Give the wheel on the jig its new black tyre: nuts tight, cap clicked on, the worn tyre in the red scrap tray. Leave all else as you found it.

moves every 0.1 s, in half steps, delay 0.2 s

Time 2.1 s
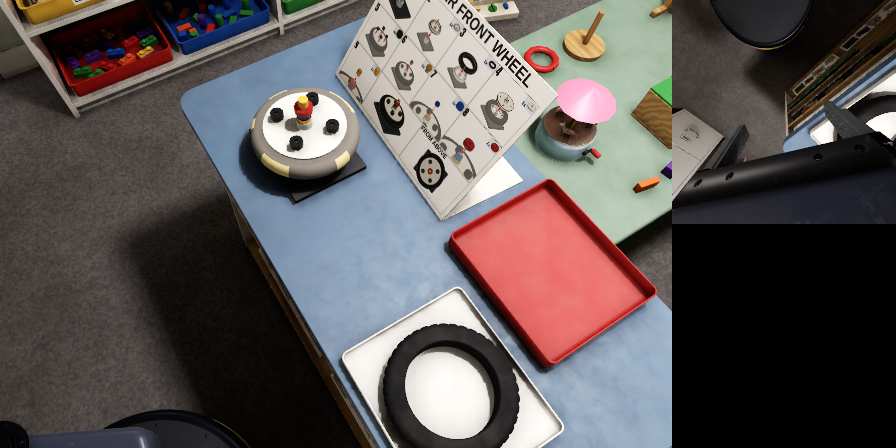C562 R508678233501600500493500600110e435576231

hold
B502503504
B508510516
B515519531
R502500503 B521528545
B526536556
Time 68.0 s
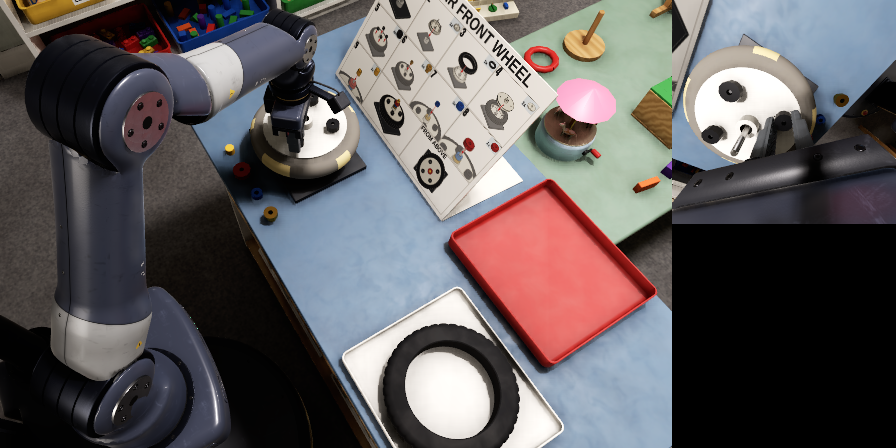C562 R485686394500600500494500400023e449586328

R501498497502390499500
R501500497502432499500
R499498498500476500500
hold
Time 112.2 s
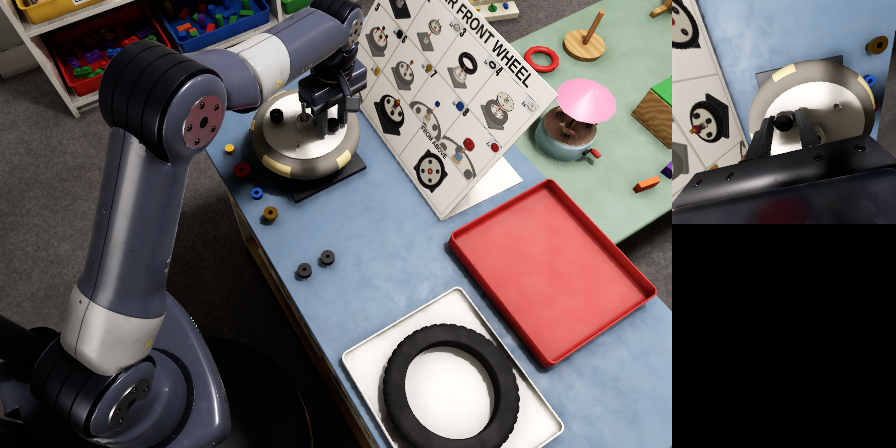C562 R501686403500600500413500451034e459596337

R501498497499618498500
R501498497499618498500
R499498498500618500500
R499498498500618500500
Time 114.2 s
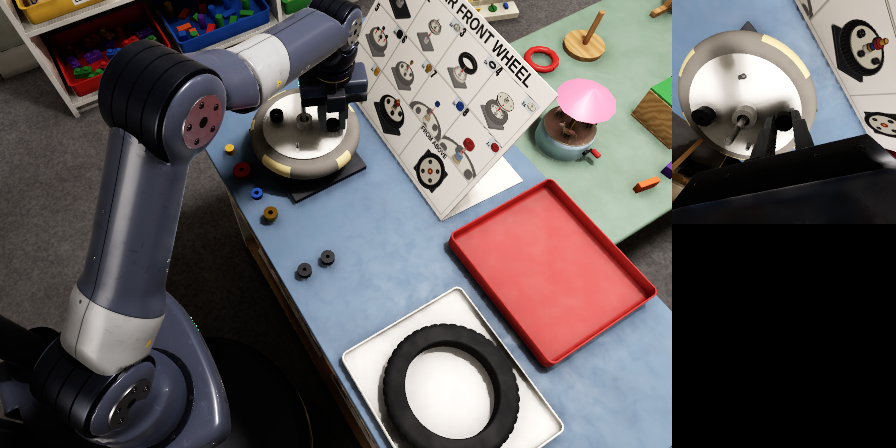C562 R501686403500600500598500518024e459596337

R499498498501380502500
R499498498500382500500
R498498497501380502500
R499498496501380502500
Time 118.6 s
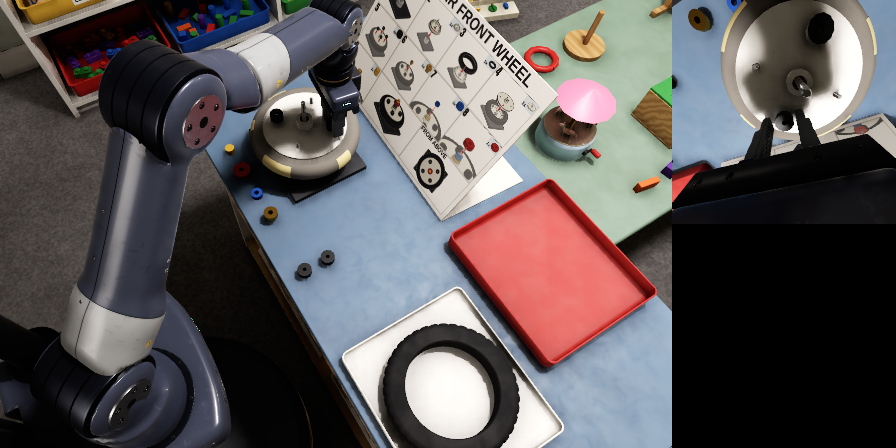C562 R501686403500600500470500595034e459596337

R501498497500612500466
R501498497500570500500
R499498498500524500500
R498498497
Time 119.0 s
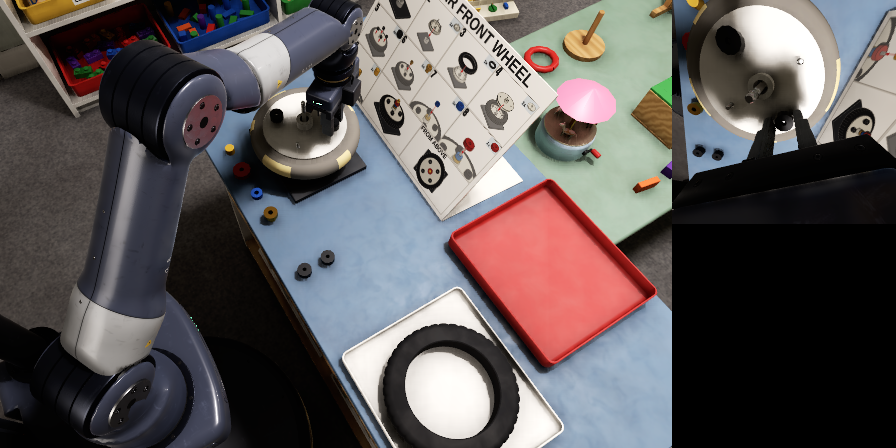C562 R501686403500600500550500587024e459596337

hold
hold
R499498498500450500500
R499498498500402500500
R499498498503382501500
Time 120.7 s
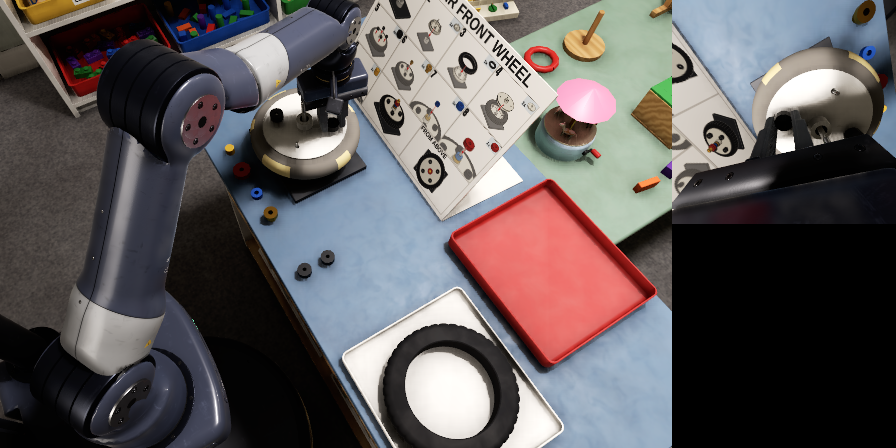C562 R501686403501600500410501457023e458595337

R501496497500382500500
R501494497500382500500
R499496498500380500500
R499498498501382502500
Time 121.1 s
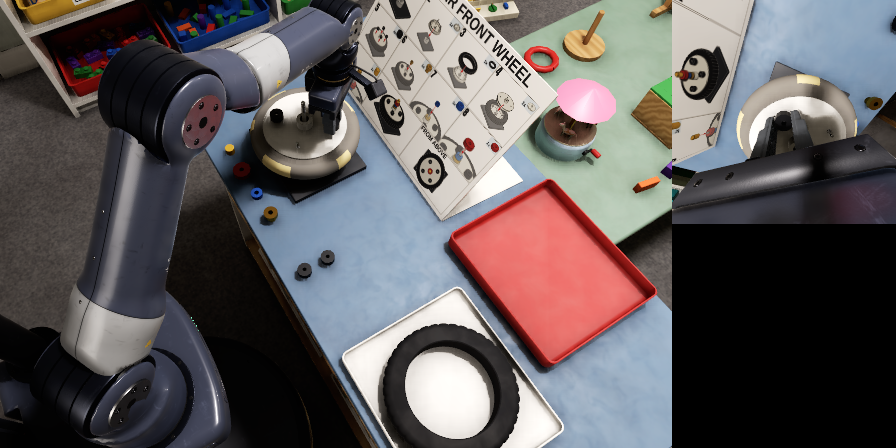C562 R501686403500600500476500403023e459596337

R499498498503390501500
R501498497503428501500
hold
R499498496500496500500
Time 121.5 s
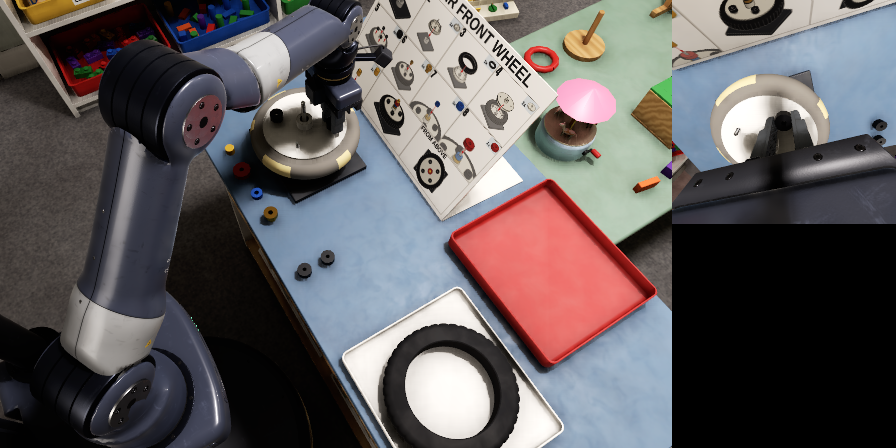C562 R501685404500600500559500419023e459596337

hold
R499496498
R499484498
R498472494500502500500
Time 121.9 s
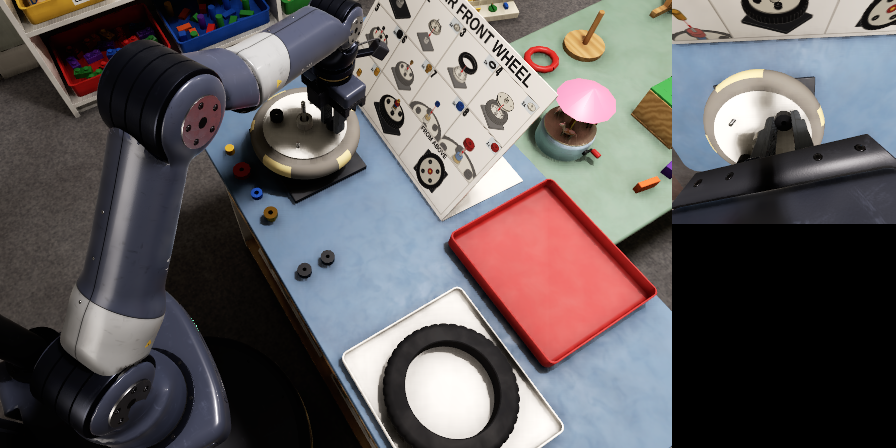C562 R501685403500600500568500427023e459595336

R493466483500512500500
R488470467500526500500
R484482453500552500500
R480496448500576500500
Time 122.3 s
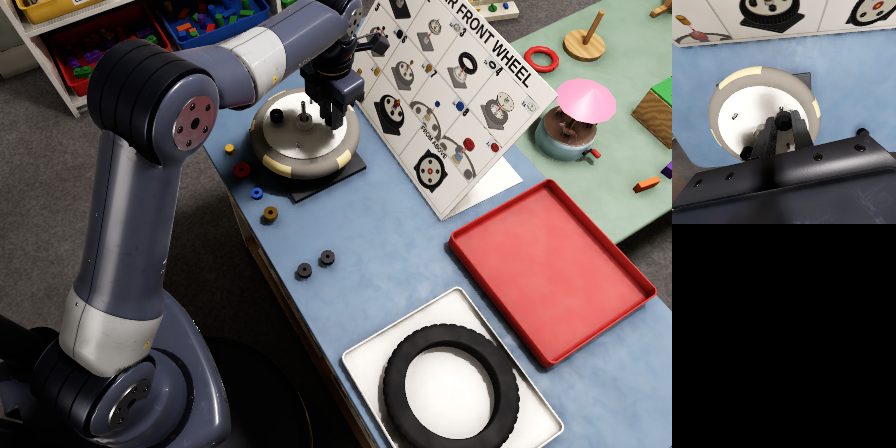C562 R500680401500600500563500422023e457593334

R479508447497588499500
R479512447497594499500
R480514451500594500500
R480516451500594500500
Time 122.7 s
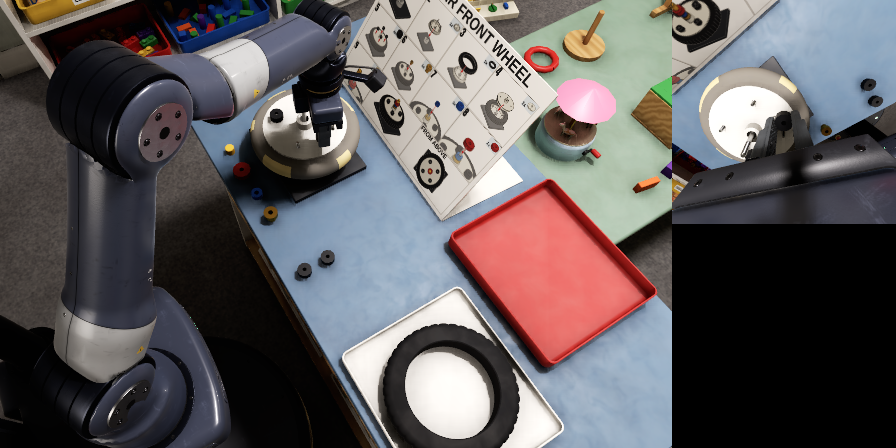C562 R496680391500600500512500401023e454587327

R481518450498594501500
R482520452498592501500
R482520452499594498500
R481520453499596498500
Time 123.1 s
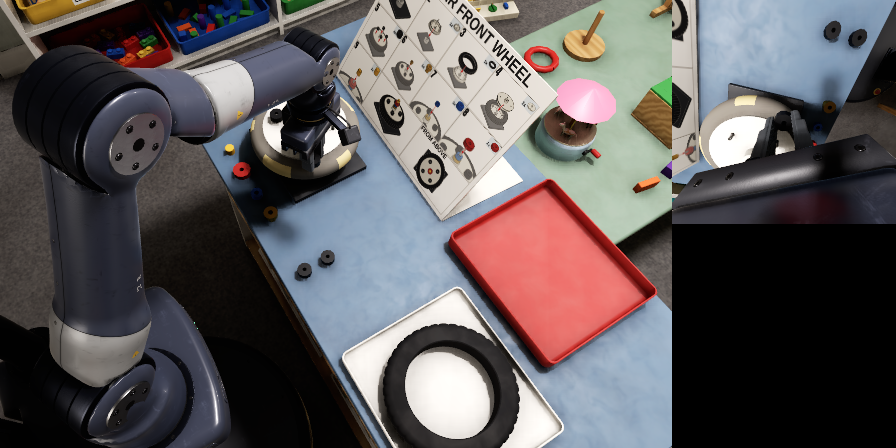C562 R492683382500600500452500412023e451583321

R481520453500596500500
R482522454500592500500
R484524453498592501500
R482524454498592501500
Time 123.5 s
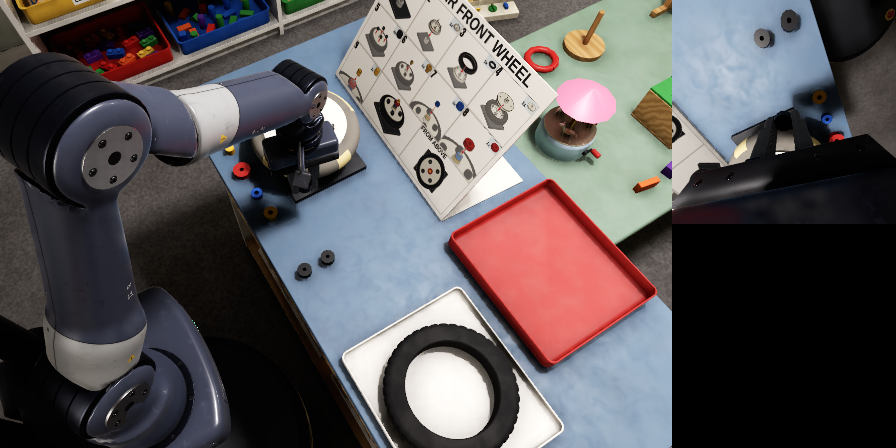C562 R488688372500600500407500464023e448580316

R482524454500594500500
R483526456500594500500
R483530456500592500500
R484534458497586499500
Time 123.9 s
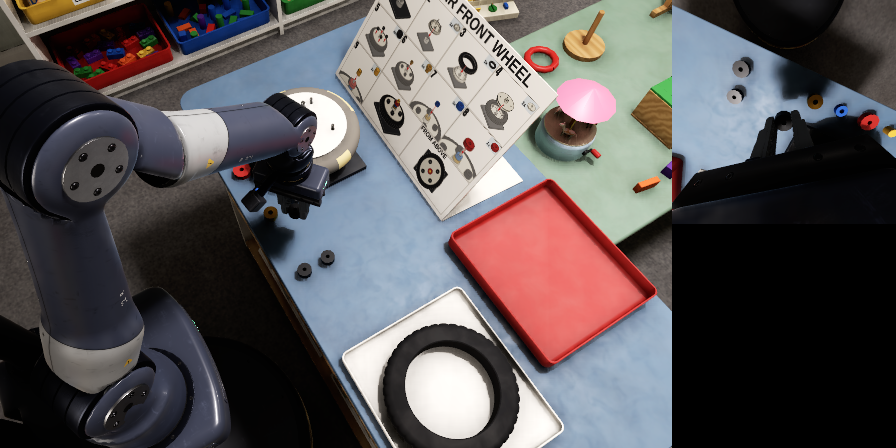C562 R484695361500600500409500541023e447578312

R488540467497564499500
R492546477500540500500
R495538489502520499500
R497526495502508499516
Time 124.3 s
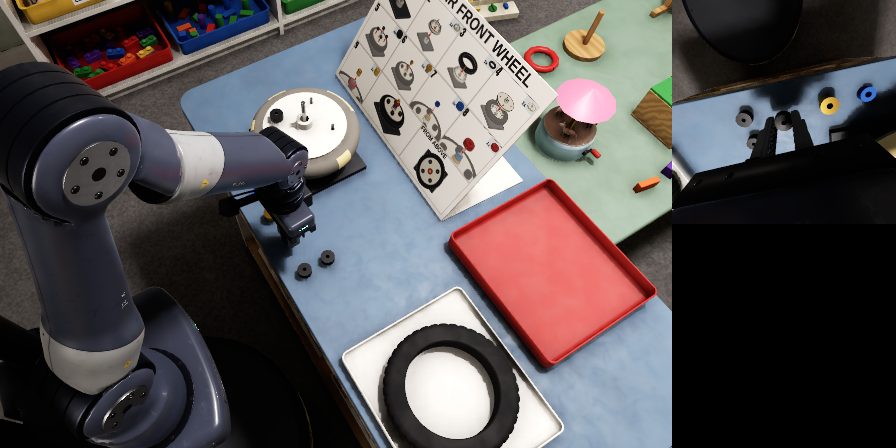C562 R481703354500600499444500583023e447578311

R499512498500500500500
hold
hold
hold
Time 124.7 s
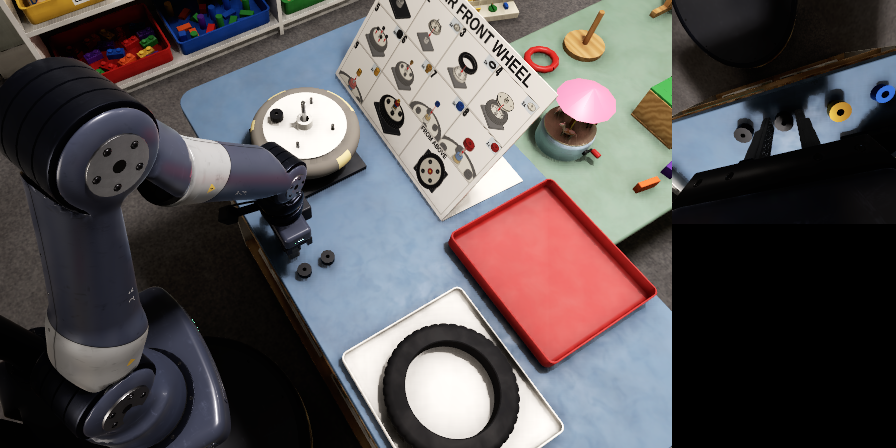C562 R481708353500600500449500586038e450580314

hold
hold
hold
R500500500
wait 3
R502486499
R500470500500502500500
R499450506500510500500
R498434518500522500500
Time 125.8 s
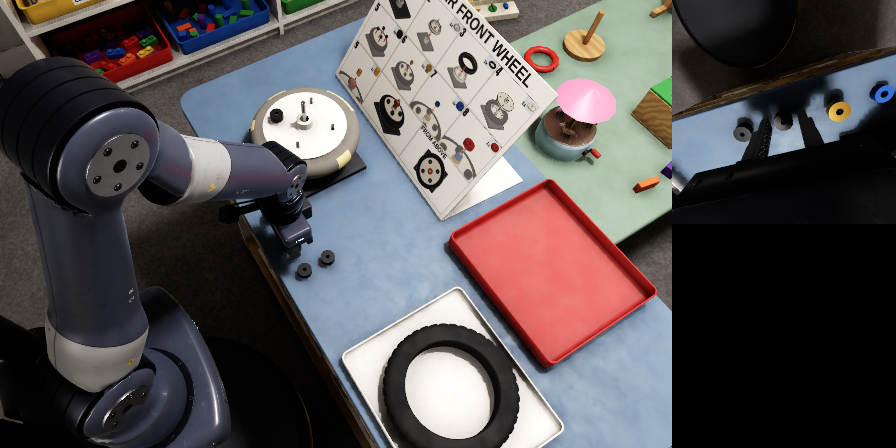C562 R481707353500600500449500586039e449580314

R496432541500548500500
R494440564500572500500
R491450580500584500500
R490460586500588500500
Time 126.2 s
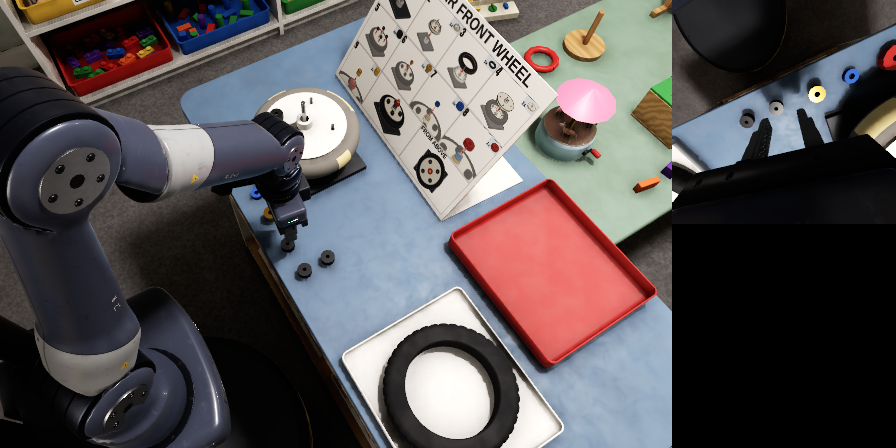C562 R481696356500600500460500592039e444577309

R490468590500588500500
R491472592500588500500
R491476592500590500500
R490478593500590500500
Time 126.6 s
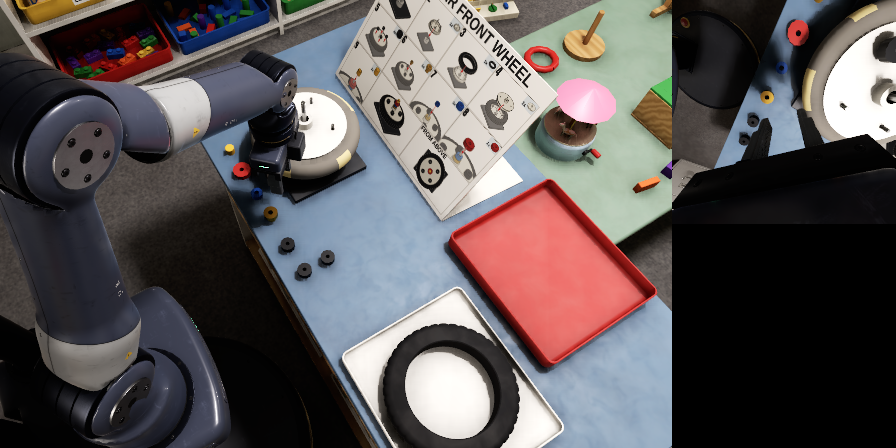C562 R478685376500600500530500595039e443579315

R490484590502584499500
R490488586502576499500
R492498572501554502500
R494508557501532502500
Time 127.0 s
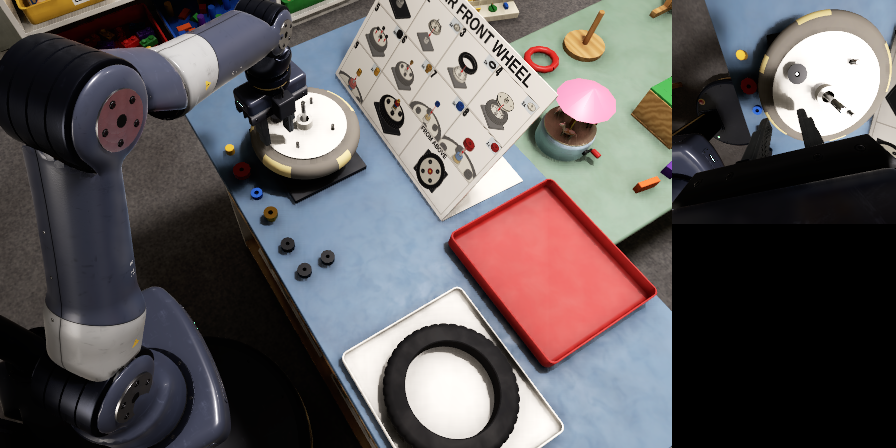C562 R476680397500600499582500557039e445585327

R497522531502514499500
R499530510
R501526497
R501516497
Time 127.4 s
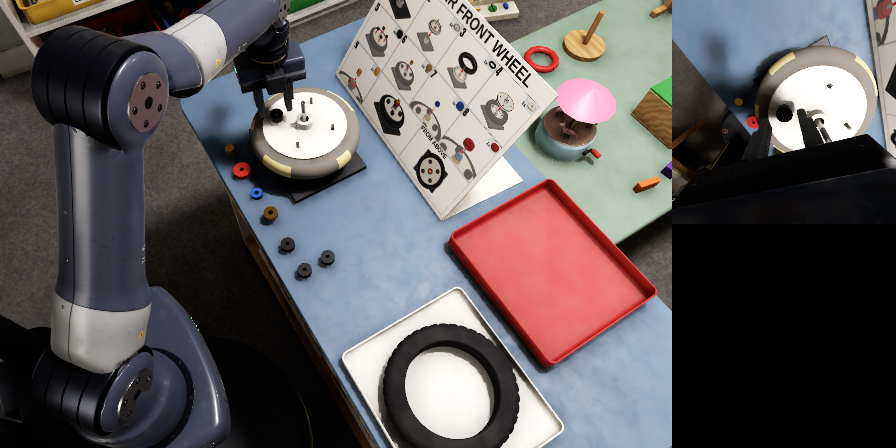C562 R474682409500600500595500532039e446591336

R499506498
hold
hold
hold
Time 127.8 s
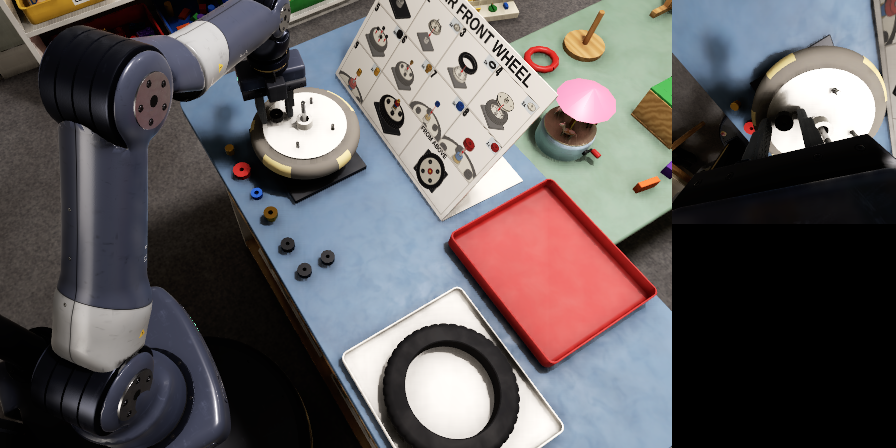C562 R475687410500600500595500532039e446592338

hold
R501500497500500500461
hold
hold
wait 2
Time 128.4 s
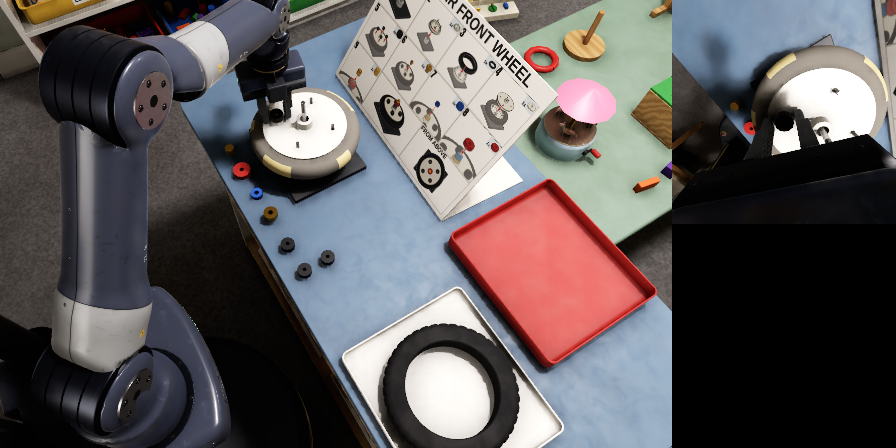C562 R475687410500600500595500532027e446592338

hold
R499498498500492500500
R499498498500450500500
R499498498501406502500
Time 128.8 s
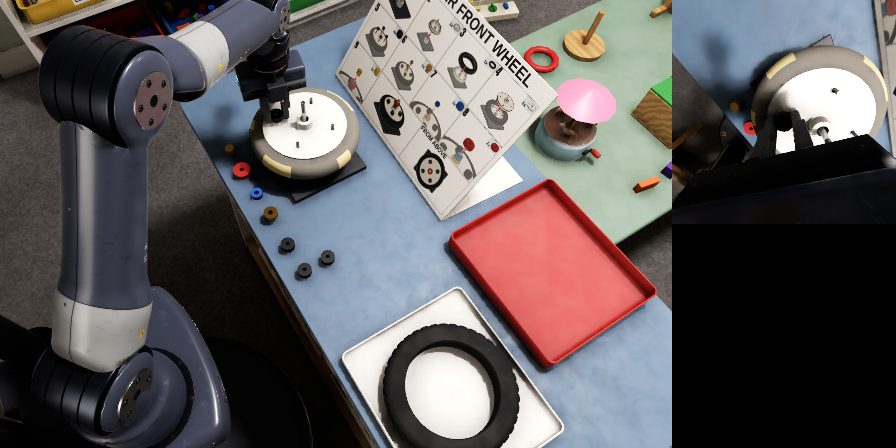C562 R475687409500600500595500532023e446592338

R499498498501386502500
R499498498501382502500
R499498498501384502500
R499498498501380502500
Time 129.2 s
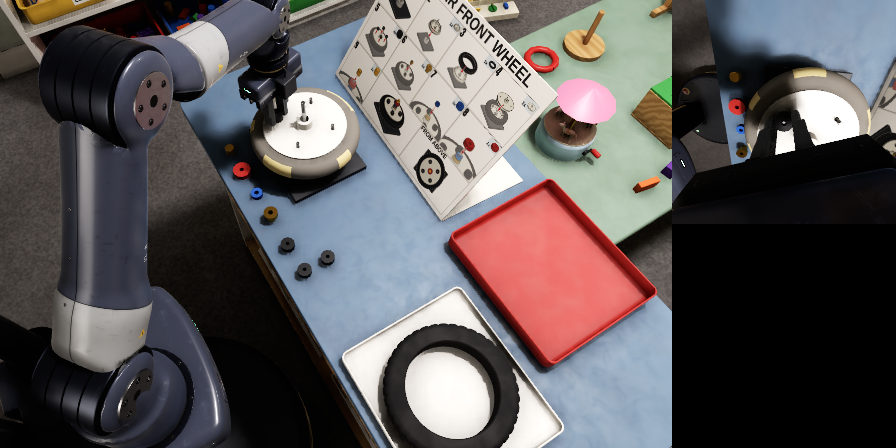C562 R475687409500600500553500585023e446592338

R499498498501382502500
R499498498501382502500
R499498498501380502500
R499498498501380502500
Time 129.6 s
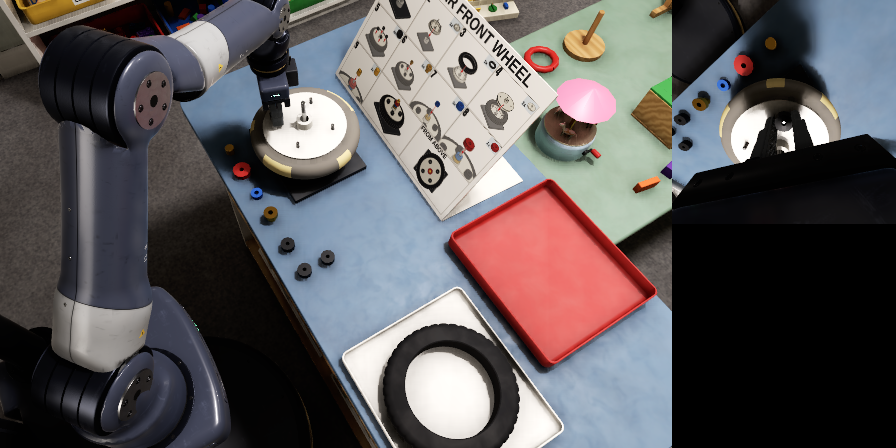C562 R475687409500600500479500598023e446592338

R499498498501384502500
R499498498501382502500
R499498498502382503500
R499498498501380504500
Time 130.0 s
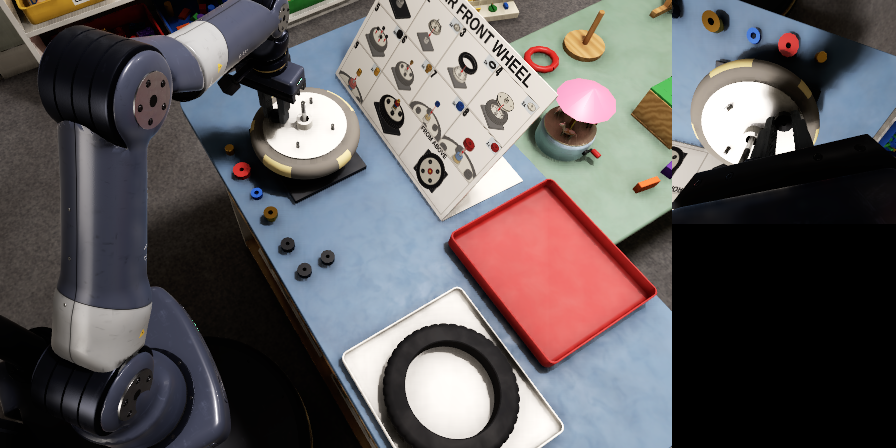C562 R475687410501600500411501545023e446592338

R499498498501380502500
R499498498501380502500
R501498497501380502500
R501498497501384502500
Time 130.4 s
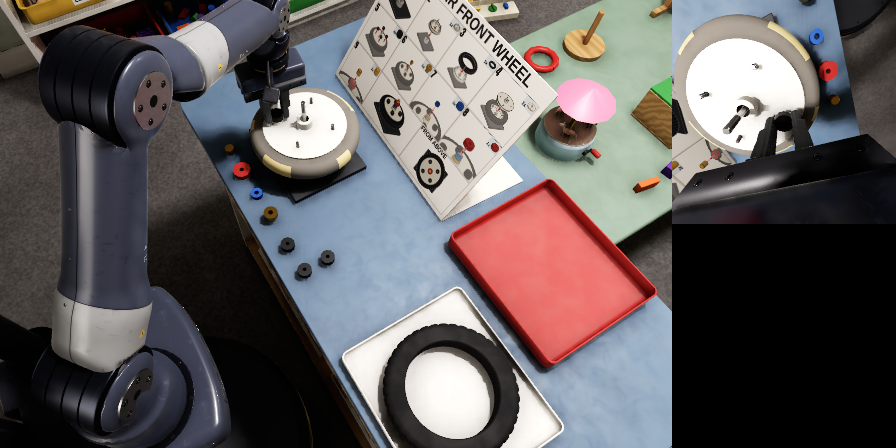C562 R475687410501600500414501449023e446592338

R501498497500382500500
R501498497500382500500
R501498497500378500500
R501498497501382502500
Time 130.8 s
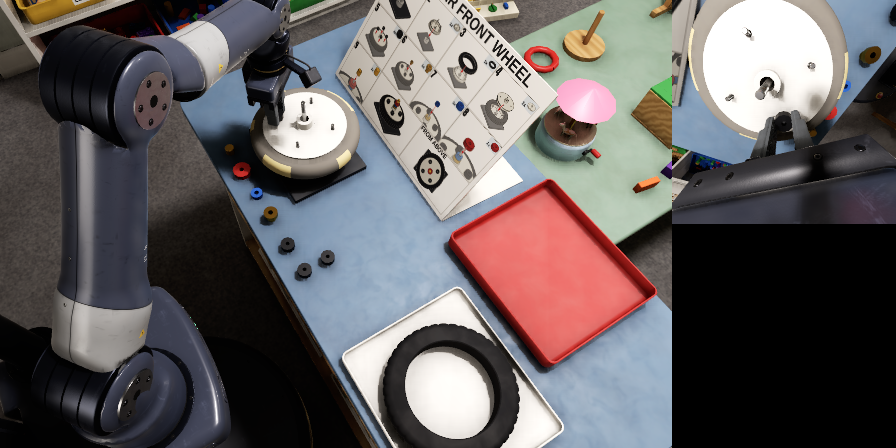C562 R475687410500600500485500401023e446592338

R499498498501380502500
R499498498500388500511
R499498498500430500500
R499498498501476502500
